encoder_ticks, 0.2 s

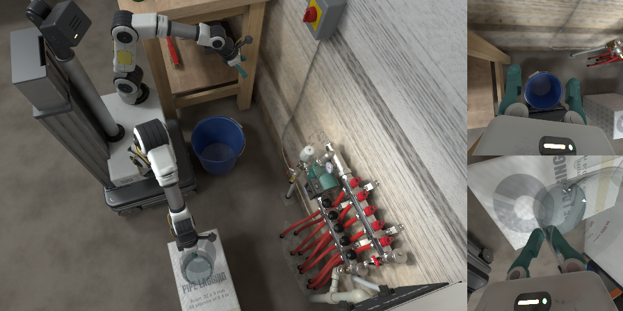R joints 52 17 -27 128 11 16 -87, 126 -562 492, 0 -36 -93, 0 -93 36, 4. L joints -25 5 -11 100 2 40 -2, 523 54 705, 54 -15 -83, -26 -97 0, 72. Torso joints 202. Camera 174 -757 1705, 17 40 -90, 95 -31 4
2645,2239,1739,3505,2172,2234,1054,4,1767,2109,1928,3191,2074,2504,2026,72,202

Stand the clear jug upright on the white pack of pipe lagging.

2659,2257,1756,3511,2187,2203,1045,0,1766,2110,1928,3191,2073,2504,2028,72,202
